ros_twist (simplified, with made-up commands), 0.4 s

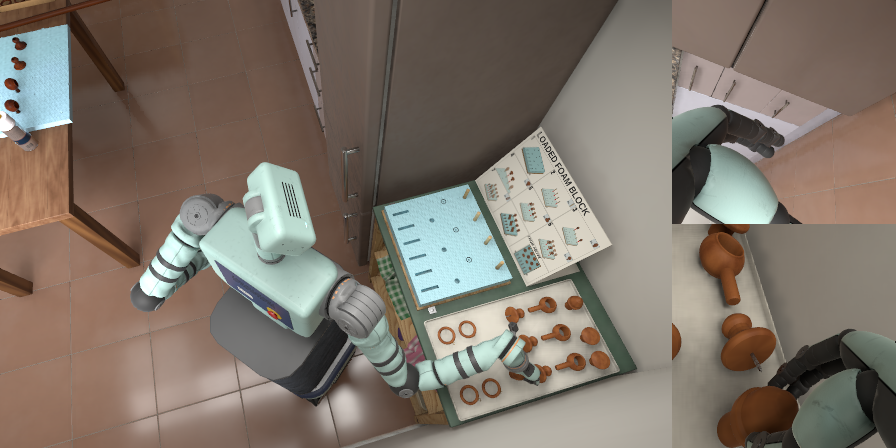R 207 -690 891, 0 0 -100, 0 -100 0, 31, tips 13 17 104, 20 61 105, 5 60 105. L 82 383 693, 17 29 -94, -98 8 -16, 81, tips 13 10 103, 18 -89 104, 3 -90 105. Base. Camera -178 -358 2216, 33 26 -91, 57 -82 -3

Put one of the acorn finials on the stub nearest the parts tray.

right_twist: {linear: {x: 0.000, y: 0.000, z: 0.017}, angular: {x: 0.00, y: 0.00, z: 0.00}}
right_gripper: {position: 0.015}
right_thumb: {thumb_x: 0.000, thumb_y: 0.011, thumb_z: -0.003}
right_index: {index_x: -0.001, index_y: -0.008, index_z: -0.002}
right_middle: {middle_x: 0.000, middle_y: -0.008, middle_z: -0.002}
left_twist: {linear: {x: 0.000, y: 0.000, z: 0.000}, angular: {x: 0.00, y: 0.00, z: 0.00}}
left_gripper: {position: 0.081}
left_thumb: {thumb_x: 0.000, thumb_y: 0.000, thumb_z: 0.000}
left_index: {index_x: 0.000, index_y: 0.000, index_z: 0.000}
left_middle: {middle_x: 0.000, middle_y: 0.000, middle_z: 0.000}
cmd_vel: {linear: {x: 0.000, y: 0.000}, angular: {z: 0.000}}
